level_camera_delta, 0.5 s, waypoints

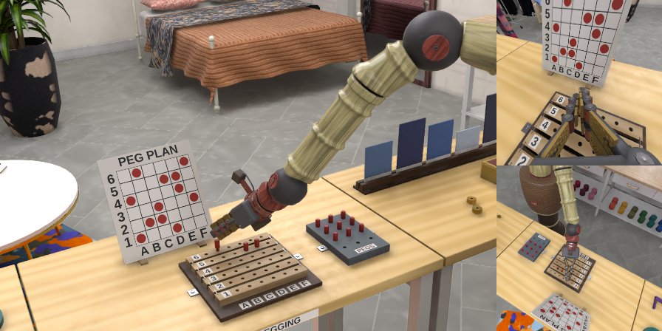R -115 763 1299, -61 64 47, 61 0 80, 0. Camera 851, -2 41 91, 100 5 0

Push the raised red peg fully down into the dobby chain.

R491497502500500500501
